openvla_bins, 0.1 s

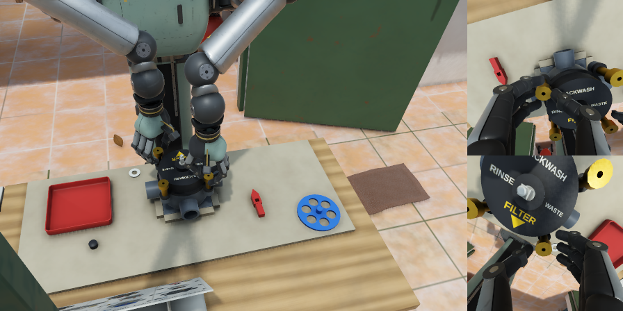R -212 -15 1061, -5 67 74, -63 55 -55, 38, tips 0 -29 145, 23 26 146, 0 27 147, -23 26 147. L -69 50 1007, -5 68 73, -100 -7 0, 21, tips 0 17 144, 23 -10 144, 0 -21 147, -23 -12 144. Base. Camera 930, 4 -68 -73

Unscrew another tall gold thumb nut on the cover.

128 128 128 126 160 161 75 128 128 128 128 128 128 128 128 128 128 128 128 128 128 128 130 99 93 12 128 130 129 128 127 129 128 126 128 128 128 128 128 128 128
